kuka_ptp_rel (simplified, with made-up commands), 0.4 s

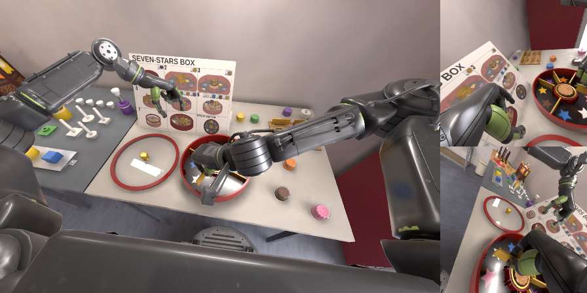R joints 96 19 -101 133 49 -60 68, 301 79 90, 4 6 -100, 51 86 7, 0, tips 15 41 125, 17 55 126, 6 45 64, -10 42 57, -22 41 52. L joints 83 57 -73 87 117 -72 -18, 495 225 158, -26 -23 -94, -63 78 -1, 33, tips 15 -14 124, 15 -80 125, 6 -43 74, -10 -40 66, -22 -39 60. Torso joints 366. Base. Camera 96 11 506, 59 6 -80, 11 -99 0

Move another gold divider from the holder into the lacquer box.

R: PTP_REL {A1 -0.01, A2 -0.85, A3 -1.18, A4 -0.29, A5 -0.98, A6 1.43, A7 -0.01}
L: PTP_REL {A1 0.11, A2 0.01, A3 0.04, A4 -0.01, A5 0.03, A6 -0.11, A7 0.07}
L: GRIP(33.3)
SET_torso({t1 -1.1})
